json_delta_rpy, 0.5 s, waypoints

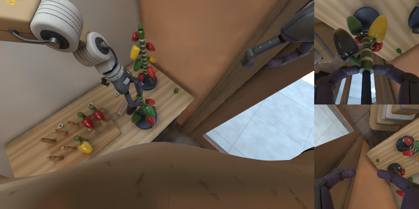R 287 -281 1218, 15 1 -99, -4 100 0, 39, tips 0 -28 130, 0 27 131. L 320 49 1029, -8 -40 -91, 99 -16 -1, 21, tips 0 19 129, 0 -19 129. Base. Camera 79 -5 1438, 45 -3 -89, -6 -100 0

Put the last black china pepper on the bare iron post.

{"right": {"position": {"x": 0.2, "y": -0.3, "z": -0.2}, "rotation": {"roll": 0.0, "pitch": 0.1, "yaw": 0.1}, "thumb": {"thumb_x": 0.0, "thumb_y": 0.3, "thumb_z": 0.5}, "index": {"index_x": 0.0, "index_y": 0.8, "index_z": -0.1}}, "left": {"position": {"x": 0.1, "y": 0.3, "z": 0.2}, "rotation": {"roll": 0.0, "pitch": 0.0, "yaw": 0.1}, "grip": 0.21, "thumb": {"thumb_x": 0.0, "thumb_y": 4.2, "thumb_z": 0.0}, "index": {"index_x": 0.0, "index_y": -3.3, "index_z": 0.3}}, "base": {"forward": 0.6, "left": 0.0, "turn_left": 0.0}}
